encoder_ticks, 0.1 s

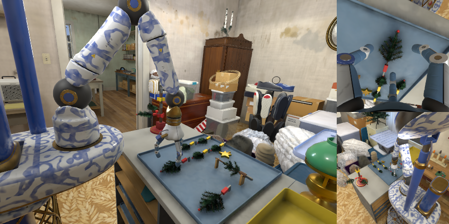R joints 20 30 -3 129 3 21 -104, 384 -135 71, 0 0 -100, 20 98 0, 95, tips 0 -56 147, 48 28 147, -48 27 146. Torso joints 578. Base. Camera 1 -619 456, 56 77 -29, 81 -58 5
2279,2389,2020,3515,2085,2285,863,95,0,-56,147,48,28,147,-48,27,146,578,0,0,2048

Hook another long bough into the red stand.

2285,2436,2026,3509,2085,2244,862,95,0,-56,147,48,28,147,-48,28,146,578,0,0,2048
